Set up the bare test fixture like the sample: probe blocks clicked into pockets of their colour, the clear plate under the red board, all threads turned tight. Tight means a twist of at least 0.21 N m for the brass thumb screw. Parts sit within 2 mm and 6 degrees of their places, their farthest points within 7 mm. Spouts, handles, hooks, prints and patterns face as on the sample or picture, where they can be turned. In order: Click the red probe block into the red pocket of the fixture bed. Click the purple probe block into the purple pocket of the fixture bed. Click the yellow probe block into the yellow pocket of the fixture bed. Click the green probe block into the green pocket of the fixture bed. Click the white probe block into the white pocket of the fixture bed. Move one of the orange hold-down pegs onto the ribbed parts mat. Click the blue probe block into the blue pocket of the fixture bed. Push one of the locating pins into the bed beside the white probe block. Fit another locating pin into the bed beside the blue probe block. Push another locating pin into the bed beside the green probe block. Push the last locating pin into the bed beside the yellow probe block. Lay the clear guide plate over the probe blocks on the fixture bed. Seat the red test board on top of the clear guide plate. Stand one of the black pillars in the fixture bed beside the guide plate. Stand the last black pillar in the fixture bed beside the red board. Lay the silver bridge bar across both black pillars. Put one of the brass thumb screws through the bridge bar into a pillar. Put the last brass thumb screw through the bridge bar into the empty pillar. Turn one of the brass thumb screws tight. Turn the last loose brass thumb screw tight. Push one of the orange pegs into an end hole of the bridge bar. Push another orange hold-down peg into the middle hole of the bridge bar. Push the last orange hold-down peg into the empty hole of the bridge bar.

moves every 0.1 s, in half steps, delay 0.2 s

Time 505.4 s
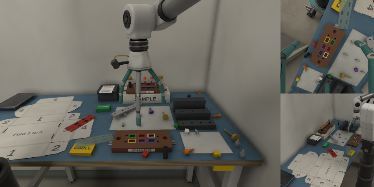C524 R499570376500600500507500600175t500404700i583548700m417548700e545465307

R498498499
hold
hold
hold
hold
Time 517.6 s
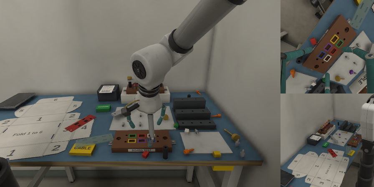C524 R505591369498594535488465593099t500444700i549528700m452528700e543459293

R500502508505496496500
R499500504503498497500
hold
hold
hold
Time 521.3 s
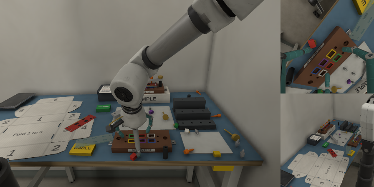C524 R494601369501592539485461591099t500443699i548527700m452528700e545469307

R504460499t500504500i494497500m505497500
R502472499t500516498i481489497m519489497
Rt500503500i496498500m504498500
R498494501t500497500i505503500m496502500
Rt500492501
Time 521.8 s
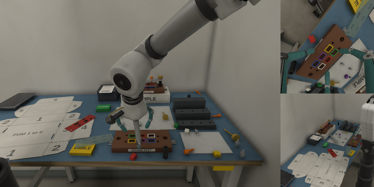C524 R495593369501592539485461591076t500454699i537522699m462522699e544465299

hold
Rm498501500
hold
Rt500503500i497498500m503499500
R497498497501504502500t500508500i493496500m508496500
R497498497499512504500t500512500i490494500m510494500
R496498495498522509500t500512500i490494500m510494500
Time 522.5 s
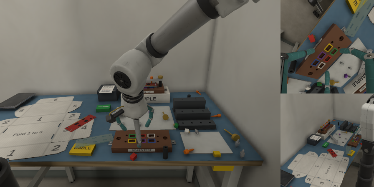C524 R495593369501592539485461591084t500452699i542524699m458524699e544465298

R494498495497532511500t500512500i490494500m510494500
R494498493496538516500t500512500i490494500m510494500
R493498492495544518500t500511500i490494500m510494500
R493498492495546518500t500504499i495497499m505497499
R493498492495546518500t500517495i479488493m521488493
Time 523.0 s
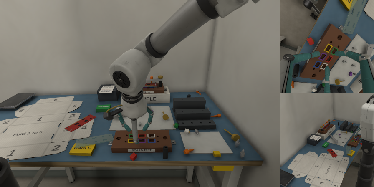C524 R495593368501593538502462593047t500471699i527515699m474515699e544465298

R491498490494546516500t500502500i498499500m502499500
R493498490494546516500t500509498i490494497m510494497
R492496488494548516500t500493503i509505504m491505504
R493496490494548516500
R493496490494548516500i507504503
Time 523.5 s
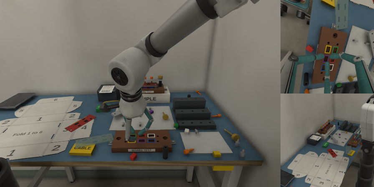C524 R494593367501594534536468588019t500483698i514508697m487508697e544465298

R493498490494548516500
R492498488494548516500
R492498488494548514500
R492498488496548514500
R490498488496546514500
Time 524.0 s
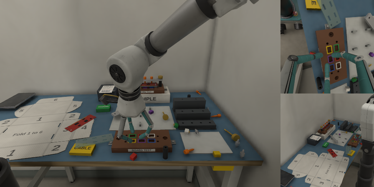C524 R493592364501595530567477571030t500479700i519511699m481511699e544466298

R492500488496548514500
R492500488493548512500
R492500488493548512500
R491498490493548512500
R493500490495548512500
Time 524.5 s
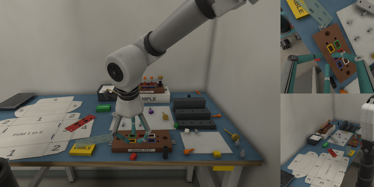C524 R492593362501596527589487544030t500479700i519511699m481511699e544466298

R492500488495548512500
R492500488495548512500
R492500488495548512500
R493502490495548510500
R493502490495548510500
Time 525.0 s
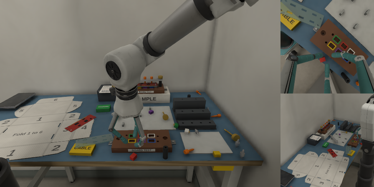C524 R491593359500597523599497512030t500479700i519511699m481511699e544466299

R491502490495550510500
R493502490495550510500
R493504490494550508500e499506496
R493504492494548508500
R494504493494546508500
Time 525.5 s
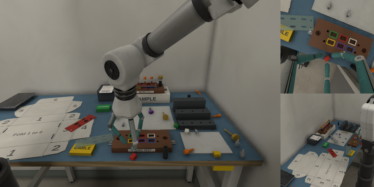C524 R490593357500598519597504477030t500479700i519511699m481511699e544467300

R494504493494544508500
R494504493495536506500
R496502495497526503500
R497500497499516502500
hold
